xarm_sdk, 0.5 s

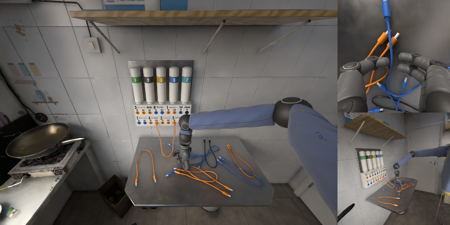R 708 -15 25, 0 0 -100, 89 45 0, 21, tips 0 -22 158, 15 21 160, -15 21 160. Base. Head 7 31. Camera 147 8 781, 85 11 -52, 13 -99 0
arm.set_servo_cartesian([707.5, -15.5, 24.7, 179.9, 0.0, 117.0])
arm.set_gripper_position(116)
arm.move_thumb(0.0, -22.3, 158.1)
arm.move_index(15.2, 20.9, 159.8)
arm.move_middle(-15.2, 21.2, 160.3)
base.move(0.0, 0.0, 0.0)
head.move(7.5, 30.8)

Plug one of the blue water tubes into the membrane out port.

arm.set_servo_cartesian([709.1, -14.8, -0.1, 180.0, 0.1, 116.1])
arm.move_thumb(0.0, -22.2, 159.1)
arm.move_index(15.2, 20.9, 159.7)
arm.move_middle(-15.2, 21.1, 160.1)
head.move(7.4, 30.8)
